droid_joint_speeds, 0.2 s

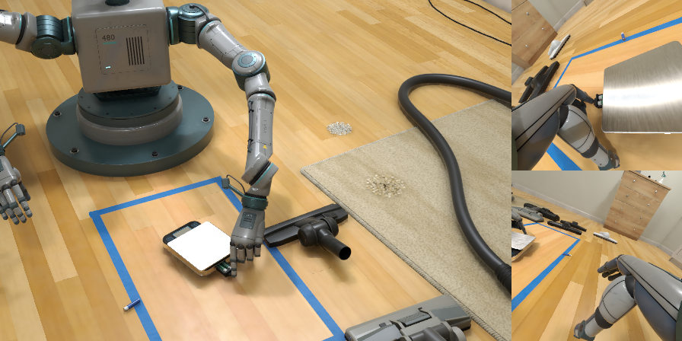R joints 158 60 -6 115 -10 0 -39, 543 -288 146, 17 34 -92, 98 8 21, 93, tips 15 -10 122, 21 103 119, 4 105 123, -13 105 119, -28 101 98. L joints 83 29 70 45 -51 -44 -14, 717 210 22, -6 2 -100, -86 51 6, 65, tips 15 10 122, 16 -104 118, 6 -37 87, -9 -31 78, -18 -32 70. Torso joints 23. Camera 1948 -43 1154, -80 19 -57, 23 97 0

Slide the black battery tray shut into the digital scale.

[0.00, 0.00, 0.00, 0.00, 0.00, 0.00, 0.00, 0.00, 0.000, 0.000, 0.000, 0.000, 0.000, 0.000, 0.000, 0.000, 0.000, 0.000, 0.000, 0.000, 0.000, 0.000, 0.000, -0.12, -0.03, 0.26, -0.23, 0.55, -0.57, -0.08, 0.30, 0.000, 0.000, 0.000, 0.000, 0.000, 0.000, 0.000, 0.000, 0.000, 0.000, 0.000, 0.000, 0.000, 0.000, 0.000, 0.000]
